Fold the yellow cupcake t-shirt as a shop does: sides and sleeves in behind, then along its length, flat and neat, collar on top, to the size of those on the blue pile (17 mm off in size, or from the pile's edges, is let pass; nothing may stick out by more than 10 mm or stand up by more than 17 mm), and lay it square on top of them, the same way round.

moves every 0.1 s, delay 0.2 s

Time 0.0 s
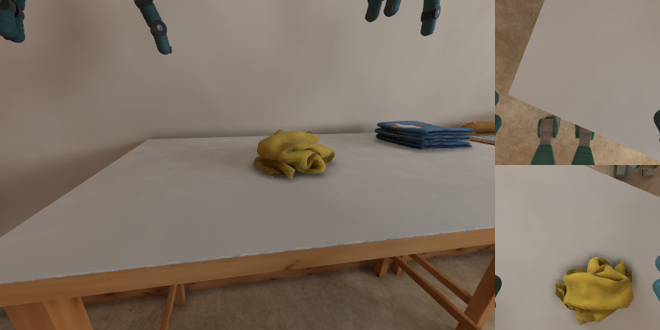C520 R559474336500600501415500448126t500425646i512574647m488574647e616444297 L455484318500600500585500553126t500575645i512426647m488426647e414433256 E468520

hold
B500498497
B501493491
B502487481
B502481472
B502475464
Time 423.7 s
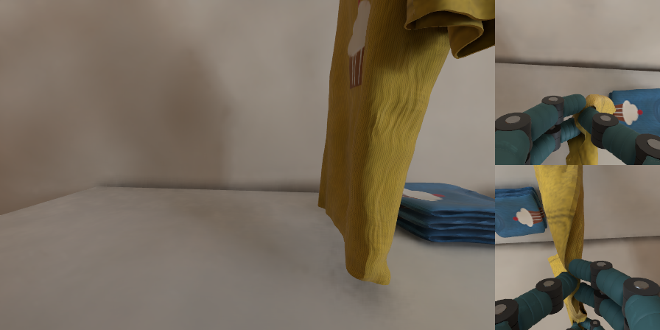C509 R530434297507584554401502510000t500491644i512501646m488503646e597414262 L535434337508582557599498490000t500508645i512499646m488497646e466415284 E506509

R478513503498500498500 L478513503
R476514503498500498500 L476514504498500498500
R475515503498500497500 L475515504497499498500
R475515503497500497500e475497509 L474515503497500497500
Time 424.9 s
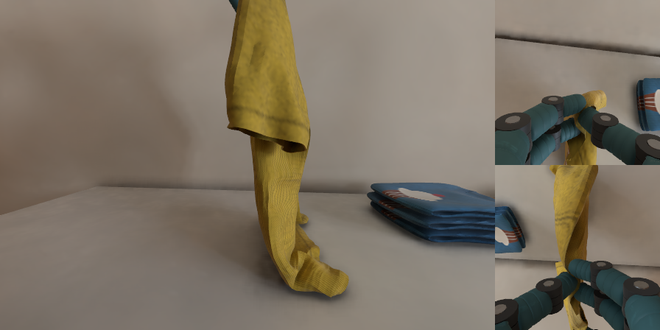C509 R498454300517588545401514510000t500491644i512501646m488503646e564414276 L502454340517586548598486490000t500508645i512499646m488497646e425426295 E506509

R476519503496500498500 L475519503496501498500e473511496
R476518502497500498500 L476519502496501498500
R477518502497501498500 L478518503497501498500
R478518502497501498500 L479519503497500498500
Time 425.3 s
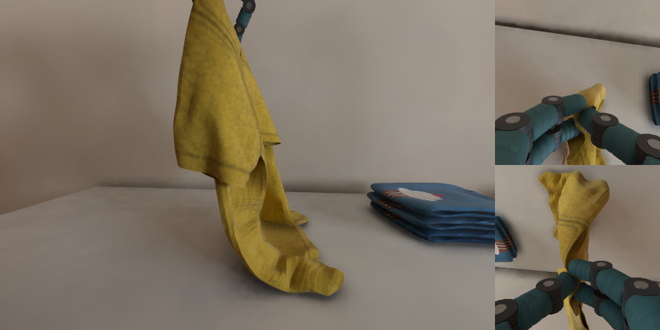C509 R487463302521589540402518510000t500491644i512501646m488503646e552417278 L491463341520588543598482490000t500508645i512499646m488497646e413432294 E506509

R480517502497500498500 L480516503497500498500
R481516502498500499500 L481516502497501498500
R483514502498500499500 L483515502497501498500
R484513502498500499500i500483490 L484514502497500499500
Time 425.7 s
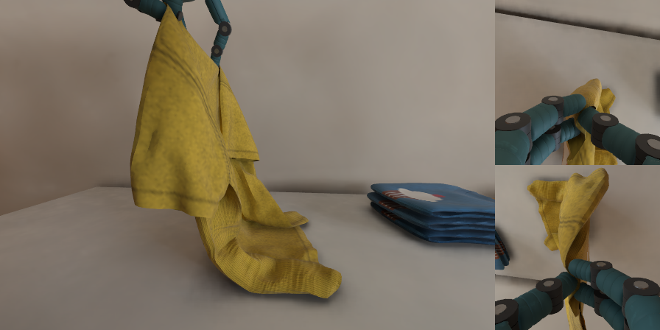C509 R478471302524590535403522510000t500491644i512501646m488503646e540421280 L482470342523589539597479490000t500508645i512499646m488497646e403438292 E506509

R486513501498500499500 L486513502498500499500
R488512501498501499500 L488511501498500499500
R493507501 L493506501
hold
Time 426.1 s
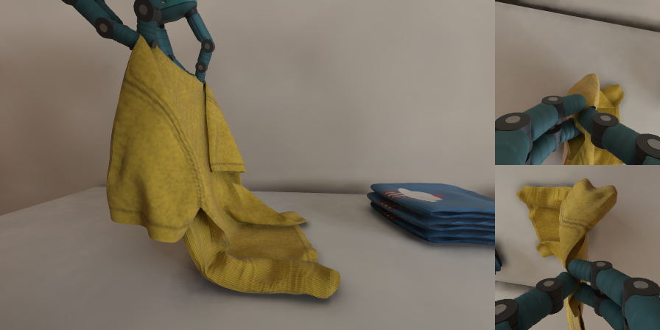C509 R471477303526591532403524510000t500491644i512501646m488503646e532426280 L475477343525590536597477490000t500508645i512499646m488497646e397442290 E506509

hold
hold
hold
hold
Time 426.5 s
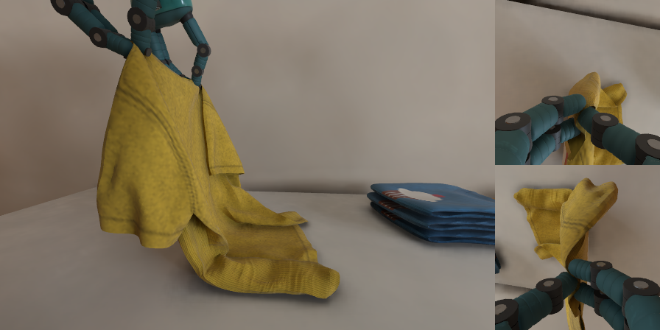C509 R470478303526591532403524510000t500491644i512501646m488503646e530427280 L474478343526590535597476490000t500508645i512499646m488497646e395443289 E506509

L500500500
hold
hold
hold
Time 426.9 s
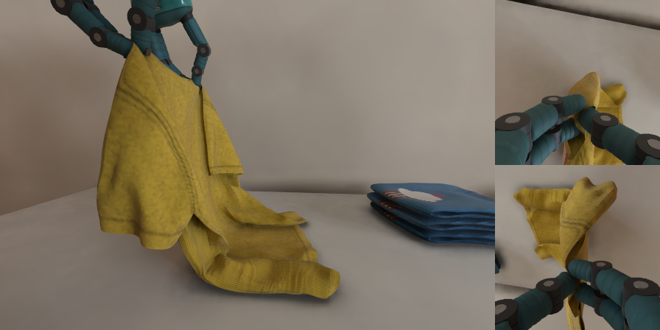C509 R470478303526591532403524510000t500491644i512501646m488503646e530427280 L474478343526590535597476490000t500508645i512499646m488497646e395443289 E506509

hold
hold
hold
hold
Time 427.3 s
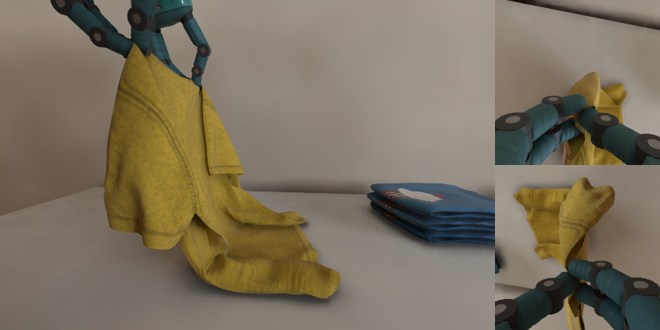C509 R470478303526591532403524510000t500491644i512501646m488503646e530427280 L474478343526590535597476490000t500508645i512499646m488497646e395443289 E506509

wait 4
R501500500 L501500500 B500501500
R503500499 L502500500 B500503500
R503500499 L503500500 B500504500
R503500500 L504500500 B500504500
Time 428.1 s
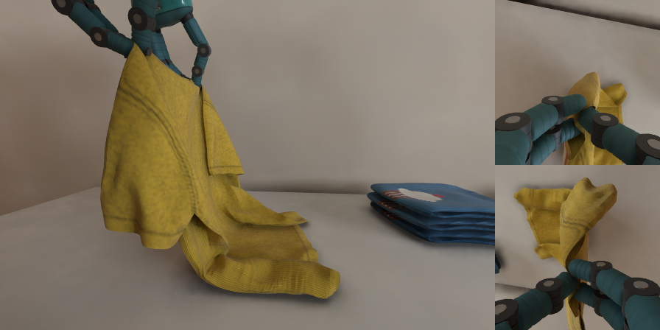C509 R470478303526591532403524510000t500491644i512501646m488503646e530427280 L474478343525590535597476491000t500508645i512499646m488497646e395443289 E506509

R505500500 L506500499 B500505500
R507499499 L507500499 B500506500
R507500499 L507500499 B500507500
R508500499 L507500499 B500508500
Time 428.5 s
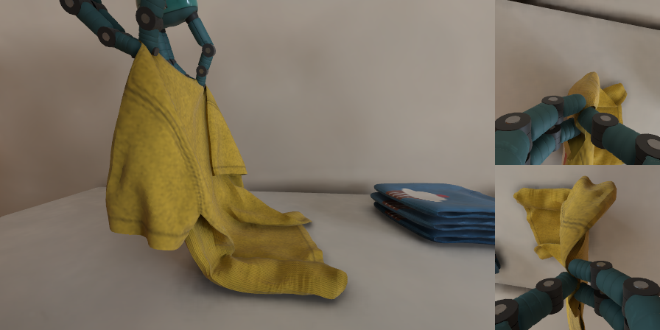C509 R472478303526591532403524510000t500491644i512501646m488503646e532427281 L477478343525590535597476491000t500508645i512499646m488497646e397443290 E506509

R509500499 L509500499 B500509500
R510500499 L510500499 B500510500
R511500499 L510500499 B500511500
R511500499e511496500 L511500499e508496503 B500511500
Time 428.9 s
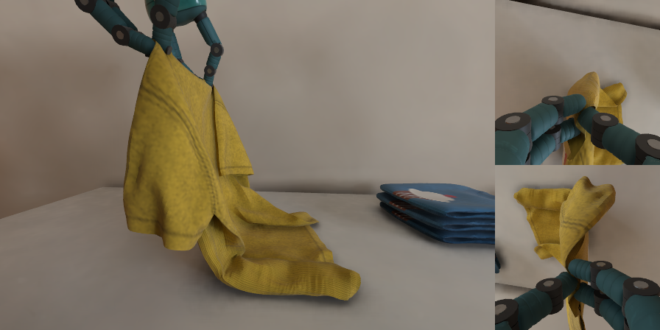C509 R476478303526591532403524510000t500491644i512501646m488503646e536426282 L480478342526590535597476490000t500508645i512499646m488497646e400442292 E506509

R512500498 L512500499e509495503 B500512500
R513500498 L513499499 B500513500
R513499499 L514499499 B500514499
R514500499 L513501499 B500514499
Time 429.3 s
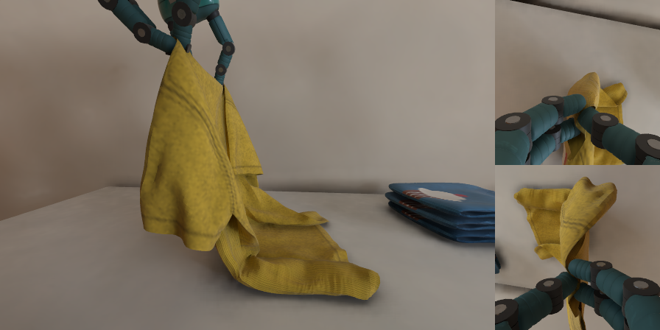C509 R481477302526591532403524510000t500491644i512501646m488503646e541425282 L485477342526590535597476490000t500508645i512499646m488497646e403440293 E506509

R515500498 L514501499 B500515500
R515500498 L515500499 B500515500
R515500498 L516500498 B500516500
R516500498 L516500498 B500516500
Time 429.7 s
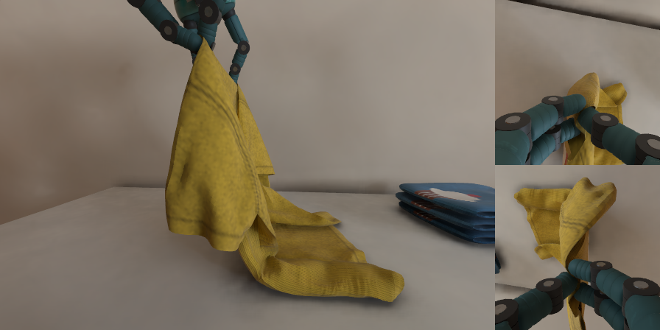C509 R488477302526591532403524510000t500491644i512501646m488503646e548424283 L492477342525590535597476491000t500508645i512499646m488497646e408440296 E506509

R516500498 L516500498 B500516500
R517500498 L517499499 B500516500
R517500498 L517500499 B500517500
R517500498e517497498 L517500498 B500517500
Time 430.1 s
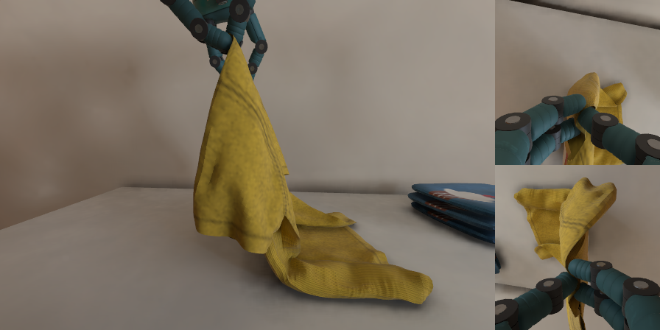C509 R495477301526591532403524510000t500491644i512501646m488503646e555424284 L499477341526590535597476490000t500508645i512499646m488497646e414439298 E506509

R516500499 L516500498 B500517500
R517500498 L517500498 B500517500
R518500498 L517500498 B500517500
R517499498 L517500499 B500517499
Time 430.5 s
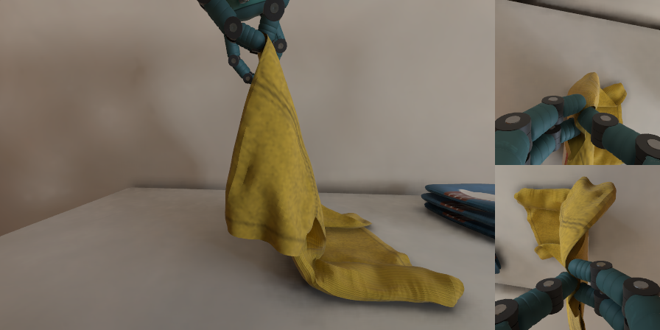C509 R502477300526591532403524510000t500491644i512501646m488503646e562424283 L506477340526590535597476491000t500508645i512499646m488497646e421438300 E506509

R516500498 L516500499 B500517499
R516500499 L517500498 B500517500
R516500499 L516500498 B500516500
R516500498 L516500498 B500516500
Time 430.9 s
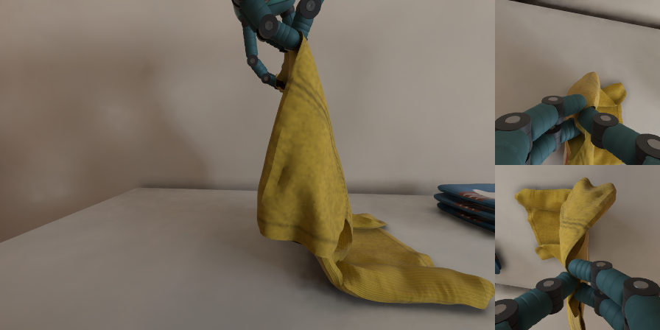C509 R510477299526591532403524510000t500491644i512501646m488503646e570424283 L513477339526590535597476490000t500508645i512499646m488497646e428438301 E506509

R516500498 L516500499 B500516500
R515500498 L514500499 B500515500
R514500499 L514500499e511496499 B500514500
R514500499 L514500498 B500514500
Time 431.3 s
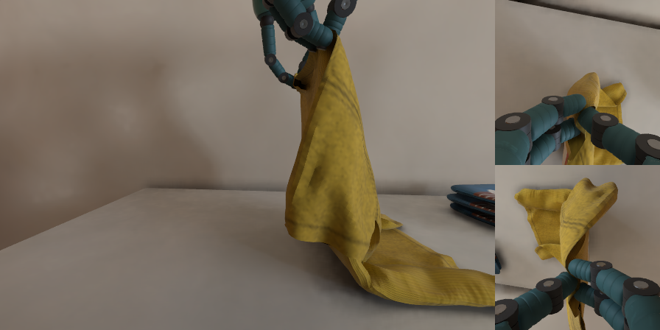C509 R517477299526591532403524510000t500491644i512501646m488503646e577425282 L521477339526590535597476490000t500508645i512499646m488497646e434438302 E506509

R513500498 L514499498 B500513500
R512500498 L512500499 B500513500
R512500499e512498494 L511500499 B500512500
R511500499 L511500499 B500511500
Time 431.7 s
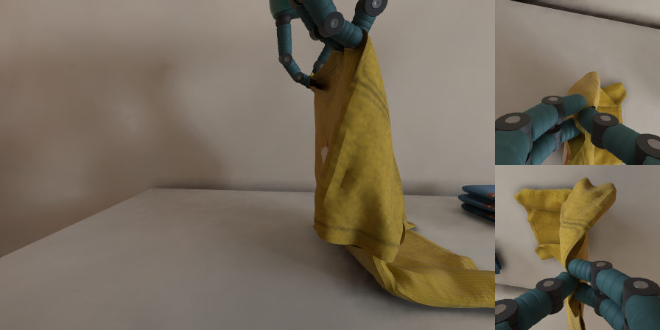C509 R522477298526591532403524510000t500491644i512501646m488503646e583425280 L526477338526590535597476490000t500508645i512499646m488497646e440436302 E506509

R510499499 L511500499 B500510500
R509500499 L510500499 B500509500
R508500499 L508500500 B500508499
R508500499 L507500499 B500508500
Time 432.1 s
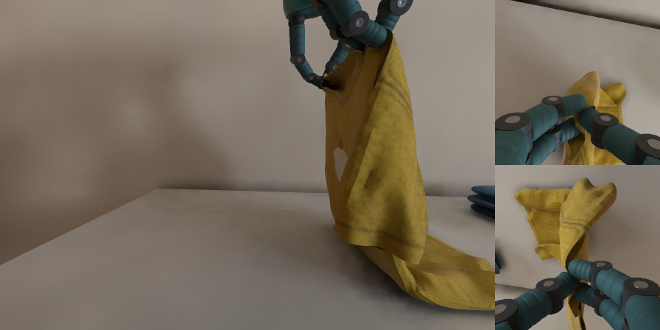C509 R527478298526591532403524510000t500491644i512501646m488503646e587425278 L531478337526590535597476491000t500508645i512499646m488497646e444437302 E506509

R507500499500499500500 L507500499 B500507500
R505500499 L506499500 B500506500
R504500499 L505500500 B500504500
R504500500 L504500499 B500503500
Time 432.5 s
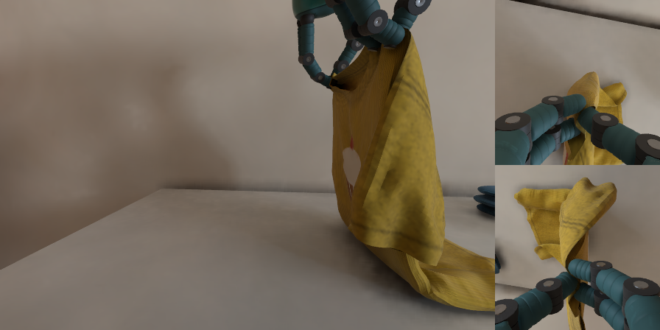C509 R530478297526591532403524509000t500491644i512501646m488503646e591426277 L534478337526590535597476491000t500508645i512499646m488497646e447437302 E506509

R503500500 B500503500
L501500500
R500500500
hold
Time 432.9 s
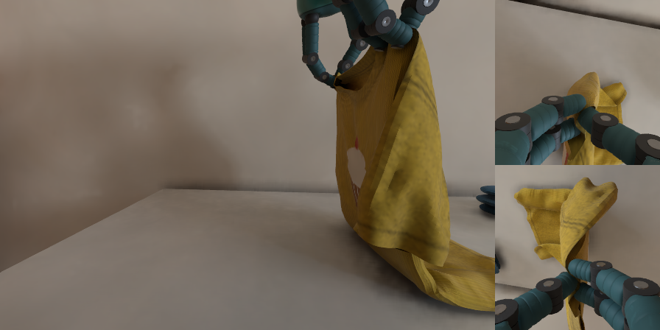C509 R532478297526591532403524509000t500491644i512501646m488503646e592426276 L535478337526590535597476490000t500508645i512499646m488497646e449436302 E506509

hold
hold
hold
hold
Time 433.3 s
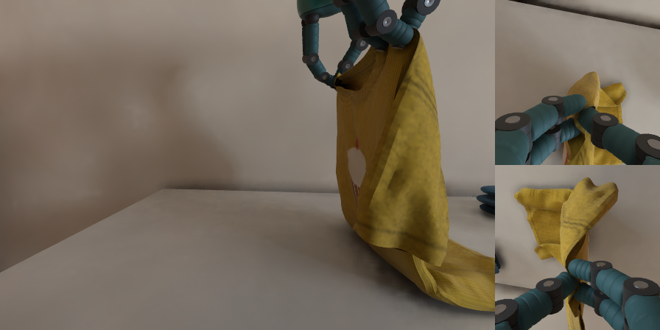C509 R532478297526591532403524509000t500491644i512501646m488503646e592427276 L536478337526590535597476490000t500508645i512499646m488497646e448437302 E506509

R495504500499500499500e494495500 L495504501499500499500
R490508501e488491500 L490508501
R487510501498501499500e486495504 L487511501498500498500
R487512501498501498500e483499508 L486512502498501498500
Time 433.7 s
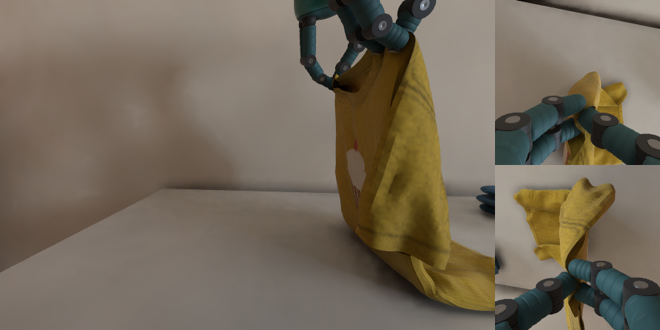C509 R530479297526591531404525509000t500491644i512501646m488503646e591426276 L534479337526590534596475491000t500508645i512499646m488497646e447437302 E506509

R486514502498501498500 L486514502498501498500
R484514502498501498500 L485514502498501498500
R483515501497500498500 L483515502497500498500
R483516501497500498500 L483515502497500498500
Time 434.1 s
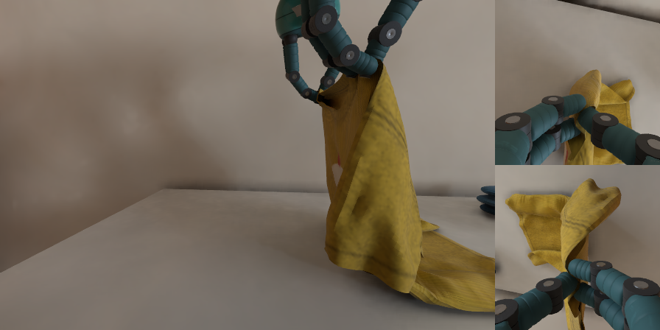C509 R524484298529591528404528510000t500491644i512501646m488503646e583425279 L528484338529590532596472490000t500508645i512499646m488497646e440440304 E506509

R482517502497501498500 L482517502497501498500
R482517502498501498500 L482518502497501497500
R481518502498501497500 L481519503497501497500
R480519502497501497500 L480519503497501497500
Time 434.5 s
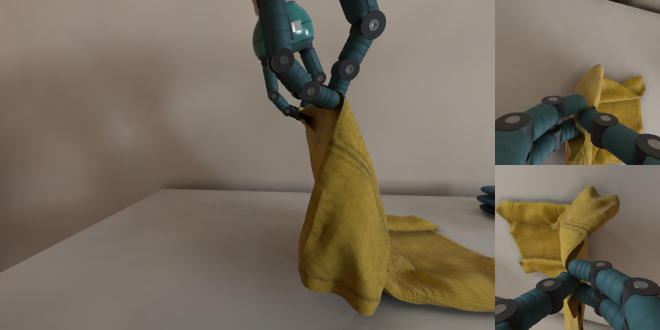C509 R516493299533591524406532509000t500491644i512501646m488503646e571429285 L520493338533590527594468491000t500508645i512499646m488497646e428447305 E506509

R480520502497501498500 L480520502497501498500
R480521502497501498500 L480521502497501498500
R480522502497501498500 L480522503497501497500
R480522502497501497500e473512505 L480522503497501497500
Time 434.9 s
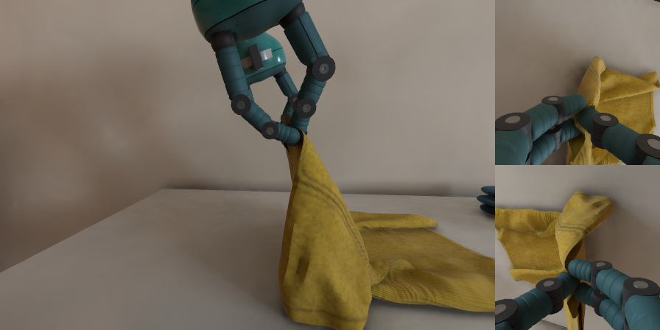C509 R508500299537591520407535509000t500491644i512501646m488503646e562433289 L512500339536590523593465491000t500508645i512499646m488497646e421452305 E506509

R480522502497501497500 L480522503497501497500
R480522502497501498500 L480522502497501497500
R480523502497501498500 L480522502497501498500
R480522503497501498500 L481522502497501498500
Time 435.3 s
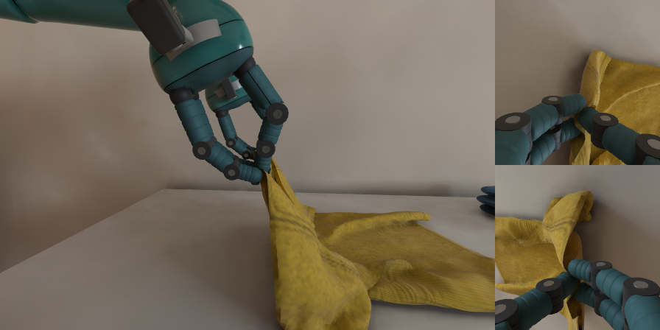C509 R500510300541590514409540509000t500491644i512501646m488503646e550439291 L503510340541589518591460491000t500508645i512499646m488497646e411458303 E506509

R481522502497501498500 L481522502497501497500
R482521502498501498500 L482522502497501497500e485509493
R483521502498501497500 L483521502497501497500
R484520501497501497500 L483520502497501497500
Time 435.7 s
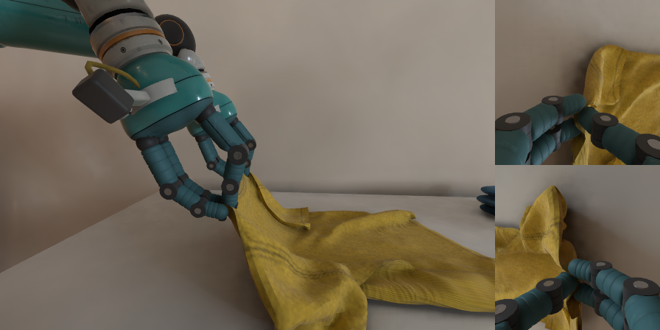C509 R491520301544589509411544509000t500491644i512501646m488503646e539447292 L495520341545588514589456492000t500508645i512499646m488497646e403464300 E506509

R484520501497501498500 L484520502497502498500
R485519502498501498500 L485519503497502498500
R486517502498501498500 L486517502498501498500
R486516502498501498500 L486516502498501498500
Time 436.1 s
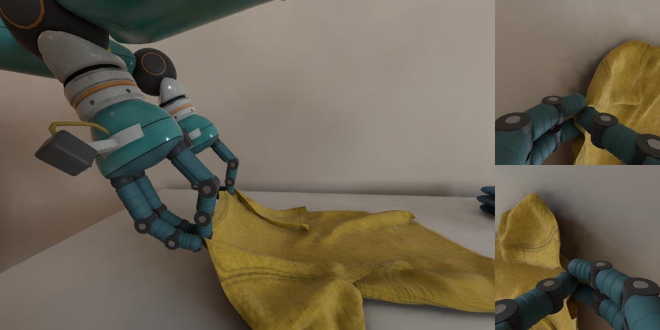C509 R483530302549587504413548509000t500491644i512501646m488503646e526458291 L487530342549587508587452491000t500508645i512499646m488497646e397470297 E506509

R486514501498501499500 L487514502498501498500
R487513501498501500500e484511493 L487513502498501499500
R488511502498501501500e486508493 L488512501498501500500
R490509501 L490510501498501501500
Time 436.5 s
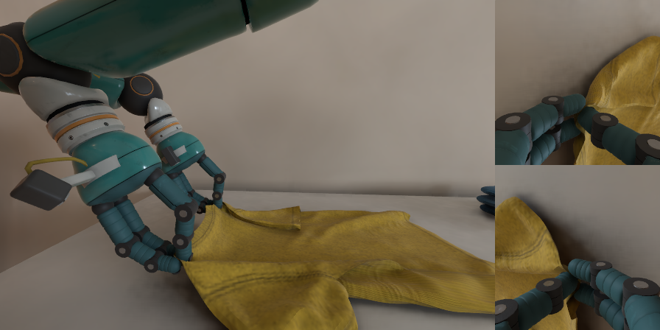C509 R478535302551586501414550508000t500491644i512501646m488503646e520463288 L482535342551586505586450491000t500508645i512499646m488497646e394473295 E506509

R494506501499501500500 L494505501
hold
hold
hold
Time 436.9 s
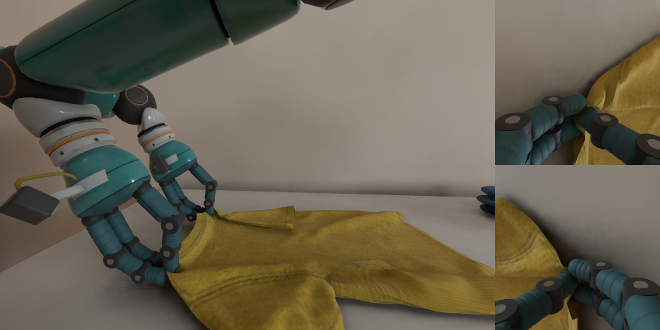C509 R475539303550586498414550509000t500491644i512501646m488503646e515467286 L478539343550586502586450492000t500508645i512499646m488497646e393475294 E506509

hold
hold
L501500500
hold
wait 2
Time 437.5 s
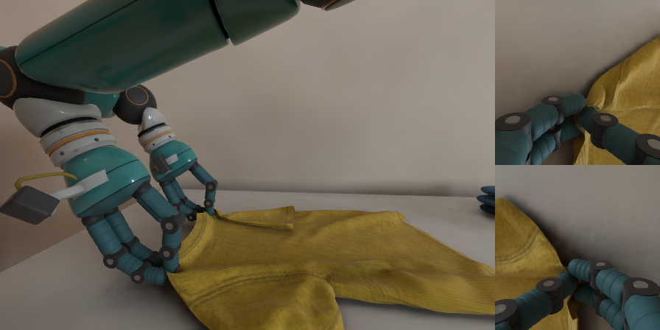C509 R475539303550586498414550509000t500491644i512501646m488503646e515467286 L479539343550587503586450492000t500508645i512499646m488497646e393475294 E506509

hold
Rt500521489i500484491m500483491 Lt500478488i500516491m500516491
Rt500512494i500494495m500492495 L499500500t500487493i500507495m500507495
R499500500t500499499i500507499m500505499 Lt500501499i500493499m500495499
Rt500493501i500514501m500511500 Lt500508501i500487501m500489501
Rt500491502i500514501m500512501 Lt500510502i500486501m500488501
Rt500492502i500511501
Rt500497501i500504501m500504501 Lt500503500i500496500m500496500
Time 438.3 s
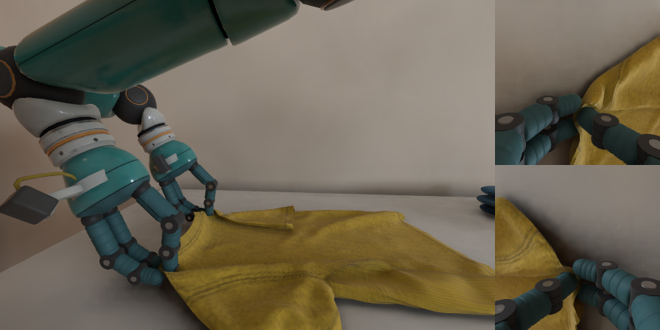C509 R474539303550586498414550508000t500490644i512507645m488507646e515467286 L478538343550586503586450492000t500509644i512493645m488493645e393475294 E506509

hold
Ri500499500m500499500 L500501500i500501500m500501500
R499501500 L499501500
hold
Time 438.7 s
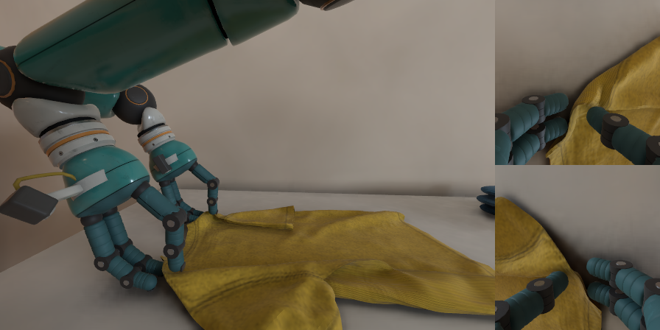C509 R474539303550586498414550508015t500483646i512516647m488516647e515467286 L478539343550586503586450492015t500516645i512484646m488484646e393475294 E506509

R499501500 L499500500
R499501500 L499501500
R499501500 L499501500
R499500500
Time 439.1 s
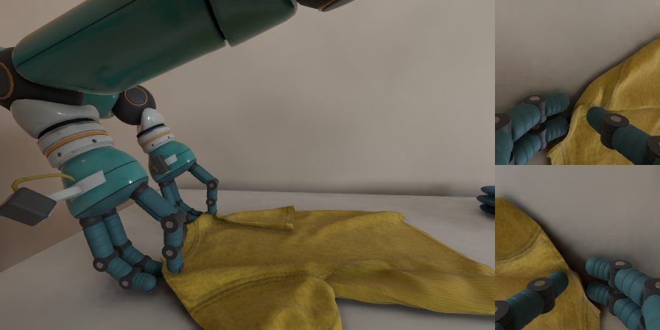C509 R474539303550586498414550509015t500484646i512515647m488515647e514467285 L478539343550586503586450492015t500516645i512485646m488485646e393475294 E506509

L499500500t500499500i500501500
Lt500496499i500504499m500503499
Lt500493497i500505498m500505498
Lt500501501i500499501m500500501
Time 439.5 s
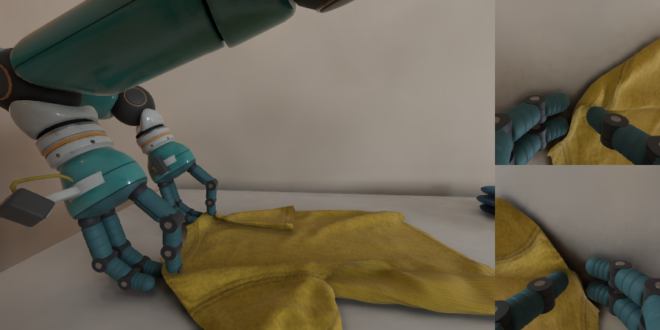C509 R474539303550586498414550509015t500484646i512515647m488515647e514468285 L478539343550587503586450492014t500516645i512485646m488485646e393475294 E506509

Rm500501500 Lt500504501i500496501m500497501
R496497501501500503500t500495500i500505500m500505500 L496497501500500501500t500509502i500492501m500492501
R490492502501500506500t500498500i500502500m500502500 L491491502500500503500t500504501i500497500m500497500
R488486502501499509500t500492500i500508500m500508500 L488486502500500505500t500508500i500492500m500492500
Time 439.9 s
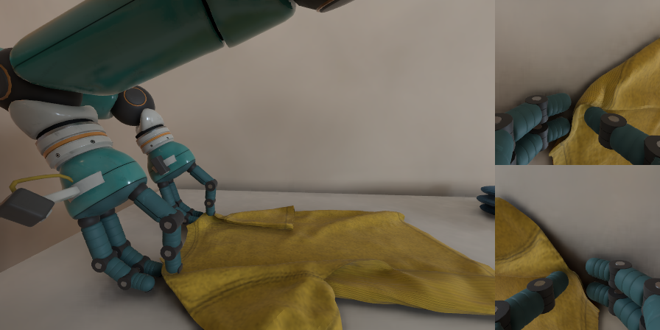C509 R473539303550587498414550509015t500483646i512515647m488515647e514468285 L477539343550587502586450492013t500516645i512485647m488486646e393475294 E506509

R491483501501499510500t500490500i500510500m500510500 L490484501501500506500t500515500i500485500m500485500
R497479499502500509500 L494482500503500506500t500522500i500478500m500477500
R503474497503500508500i500506500 L499480499505499506500t500525500i500475500m500475500
R509467495504499507500 L501477498506498507500m500482500
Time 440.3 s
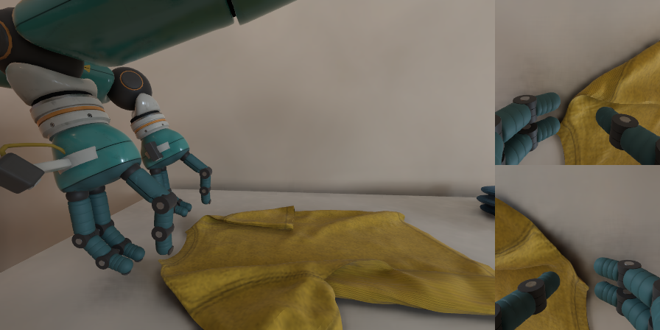C509 R469532303537593501407537509036t500473646i512525647m488525647e519461288 L473532343543590504590458491044t500532646i512470647m488470647e392470293 E506509

R515462492504499507500e533466507 L503474496507498507500
R519460490504499507500 L504471496507498507500e504477500
R523461489504499507500 L505470495508497508500i500498500e506478501
R525467489504499507500 L506468495509497508500e508480502
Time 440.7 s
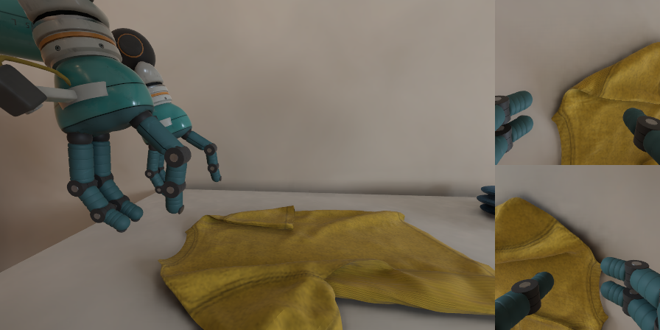C509 R473518301527596507404527509040t500471646i512528647m488528647e529451290 L473522342534593514594467490078t500548646i512453647m488453647e392464293 E506509

R527476489503500506500 L507468495508498508500
R528482489501500504500 L507468495507498507500t500508500i500491500m500491500
R529485490500500502500 L507469495506499505500t500517500i500483500m500483500
R531487490500500502500 L508469496505499504500t500524500i500476500m500478500
